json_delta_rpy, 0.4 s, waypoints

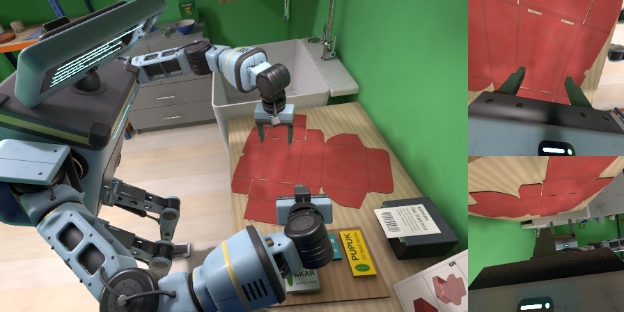R 645 -227 924, 12 87 -47, -99 11 -5, 0. L 620 14 889, 1 -1 -100, -95 31 -1, 79. Base. Camera 543 -630 1460, -7 72 -69, 99 -3 -14

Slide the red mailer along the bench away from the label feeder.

{"right": {"position": {"x": -23.4, "y": 5.2, "z": -32.8}, "rotation": {"roll": -8.8, "pitch": -0.9, "yaw": -12.2}}, "left": {"position": {"x": 1.3, "y": 0.2, "z": -8.4}, "rotation": {"roll": 0.0, "pitch": 0.0, "yaw": 0.3}}, "base": {"forward": 0.4, "left": 0.0, "turn_left": 0.0}}
